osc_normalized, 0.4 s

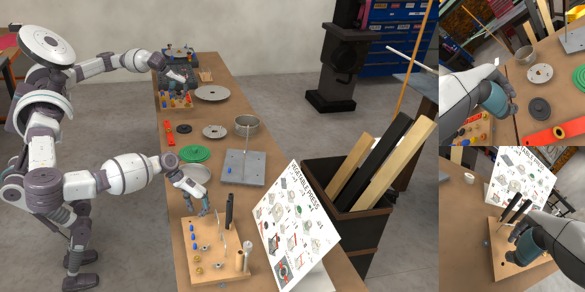R 632 -628 67, 2 -5 -100, 76 -65 5, 24, tips 21 36 153, 30 80 155, 6 80 155. L 750 221 194, 0 -1 -100, -100 0 0, 16, tips 21 -40 153, 30 -76 154, 6 -77 154. Base. Camera 354 -1709 1107, 27 80 -54, 95 -31 3

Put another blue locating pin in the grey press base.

[-0.170, -0.209, -0.086, 0.000, 0.000, 0.000, 0.60, 0.000, 0.000, 0.000, 0.000, 0.000, 0.000, 0.000, 0.000, 0.000, 0.000, 0.000, 0.000, 0.000, 0.000, 0.000, 0.74, 0.000, 0.000, 0.000, 0.000, 0.000, 0.000, 0.000, 0.000, 0.000, 0.000, 0.000, 0.000]
